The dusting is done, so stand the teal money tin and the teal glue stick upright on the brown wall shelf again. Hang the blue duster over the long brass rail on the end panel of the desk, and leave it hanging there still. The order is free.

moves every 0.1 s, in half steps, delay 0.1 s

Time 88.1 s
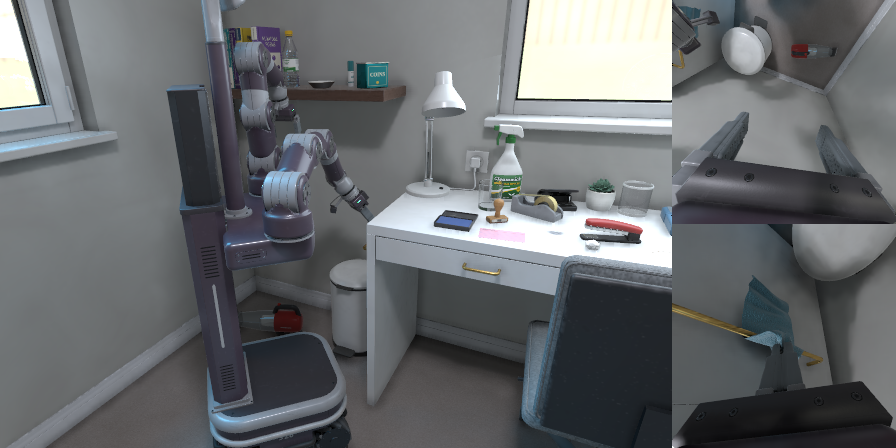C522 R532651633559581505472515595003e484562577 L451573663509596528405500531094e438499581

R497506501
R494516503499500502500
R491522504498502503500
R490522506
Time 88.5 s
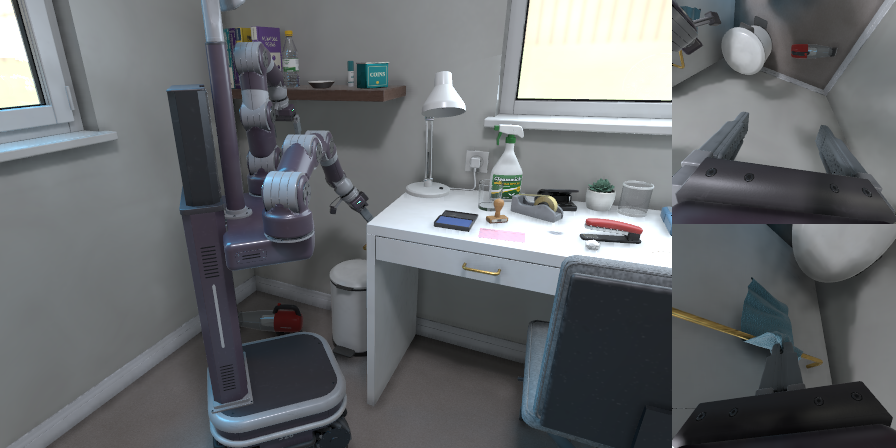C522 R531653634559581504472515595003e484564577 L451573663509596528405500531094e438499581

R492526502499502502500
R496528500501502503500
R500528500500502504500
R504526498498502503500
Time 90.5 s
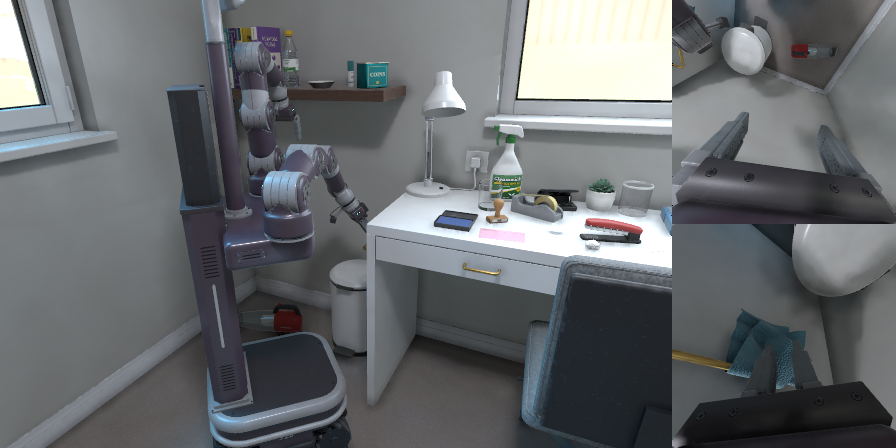C522 R530664634555583501474516595025e485575579 L451573663509596528405500531094e438499581

hold
hold
hold
hold
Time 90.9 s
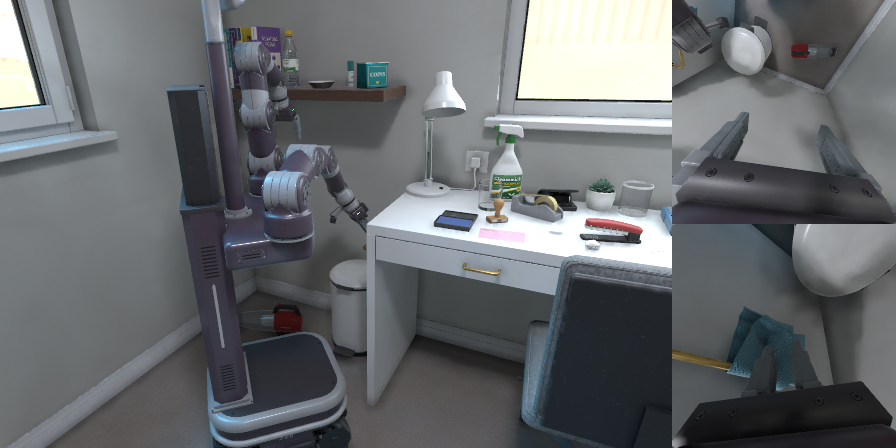C522 R530664634555583501475516595025e485575579 L451573663509596528405500531094e438499581

R494490499
R489482498
R485474498
R482472499
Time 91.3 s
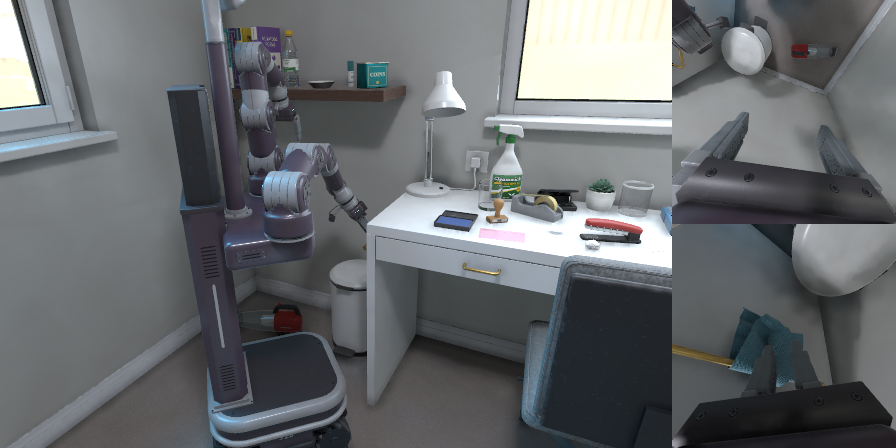C522 R529662634555583501474516595025e484573579 L451573663509596528405500531094e438499581

R478468499
R473466498
R464462495
R454458496
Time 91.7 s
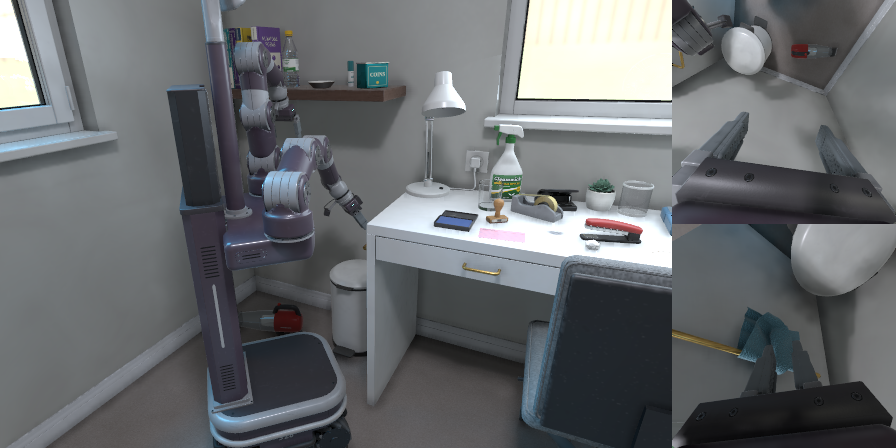C522 R524655634555583501474516595025e482567579 L451573663509596528405500531094e438499581

R445456496
R446458494
R456466496
R471478497
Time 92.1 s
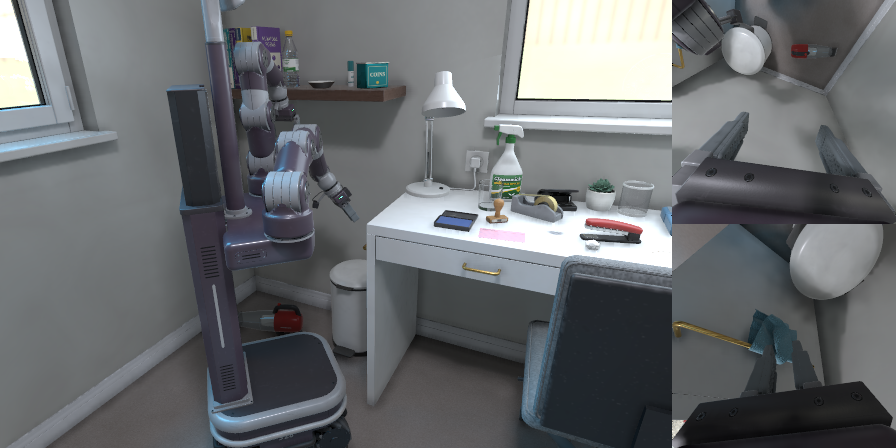C522 R513647633556583501474516595025e475558577 L451573663509596528405500531094e438499581

R486490496
hold
hold
R501498498
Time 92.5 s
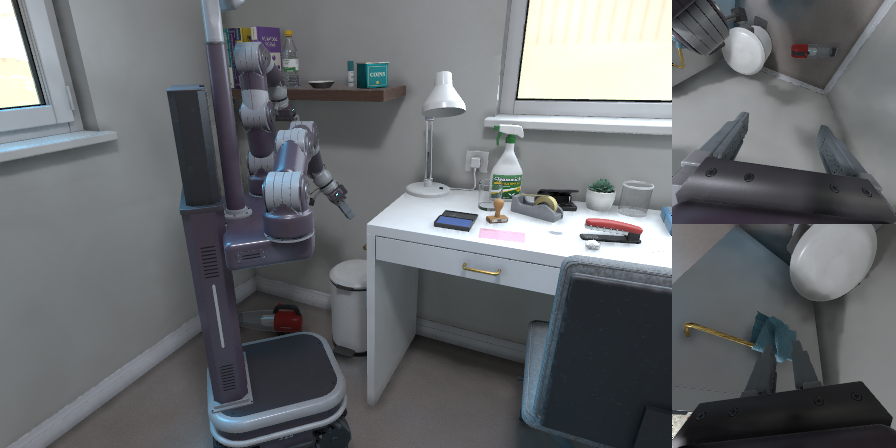C522 R510645633555583501474516595025e473556577 L451573663509596528405500531094e438499581

hold
hold
hold
hold
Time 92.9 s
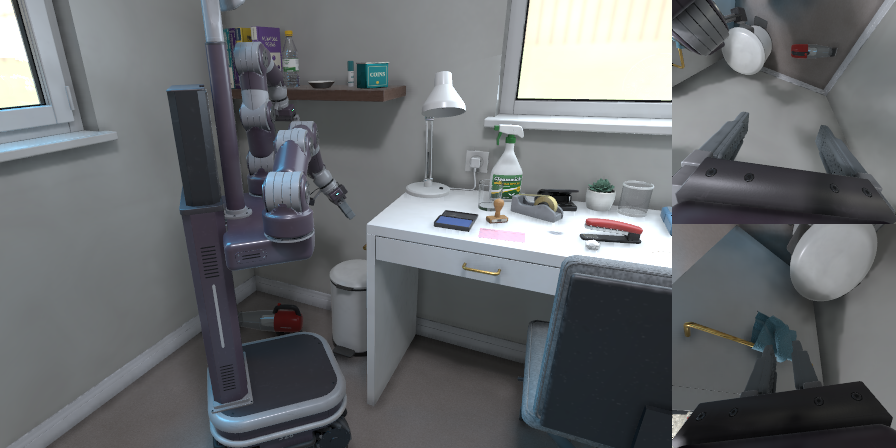C522 R510645633555583501475516595025e473556577 L451573663509596528405500531094e438499581

hold
hold
hold
hold
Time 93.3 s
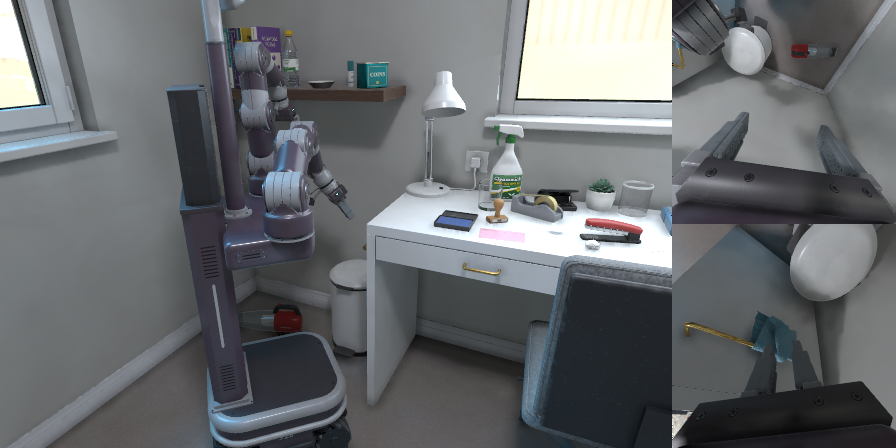C522 R510645633555583501475516595025e473556577 L451573663509596528405500531094e438499581

hold
hold
hold
hold
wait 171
done
